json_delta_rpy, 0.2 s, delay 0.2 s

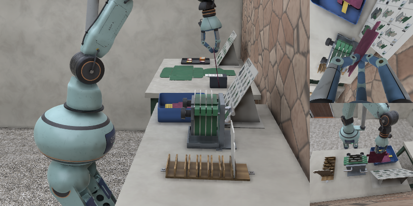R 494 265 1164, 17 0 -98, 98 0 17, 1, tips 0 -12 146, 6 4 146, -6 4 146. Base. Camera 455 -1629 1429, -12 96 -26, 99 12 -1

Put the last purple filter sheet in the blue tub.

{"arm": {"position": {"x": -37.3, "y": 34.7, "z": -25.1}, "rotation": {"roll": 0.1, "pitch": -6.4, "yaw": 0.7}, "grip": 0.00}}
